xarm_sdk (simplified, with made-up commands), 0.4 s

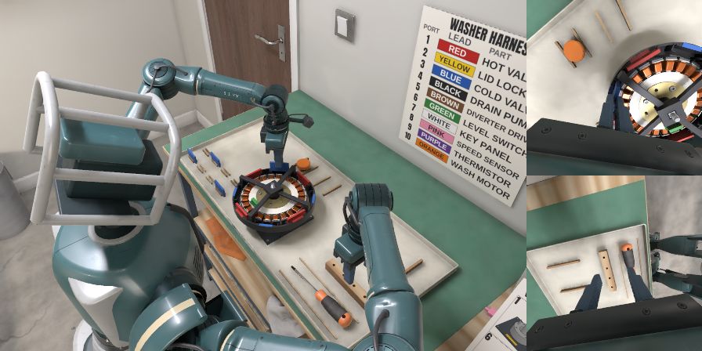R 407 -233 156, 0 1 -100, -100 -1 0, 46. L 498 192 118, 0 0 -100, -70 -71 1, 5. Base. Camera 19 -561 878, 36 65 -67, 83 -55 -7
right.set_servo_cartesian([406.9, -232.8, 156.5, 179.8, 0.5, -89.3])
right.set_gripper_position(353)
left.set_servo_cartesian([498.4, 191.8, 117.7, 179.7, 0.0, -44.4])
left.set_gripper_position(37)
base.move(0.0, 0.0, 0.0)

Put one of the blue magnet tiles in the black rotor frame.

left.set_servo_cartesian([498.5, 192.1, 108.2, 179.7, 0.0, -44.4])
left.set_gripper_position(0)
base.move(0.1, -0.1, 0.0)
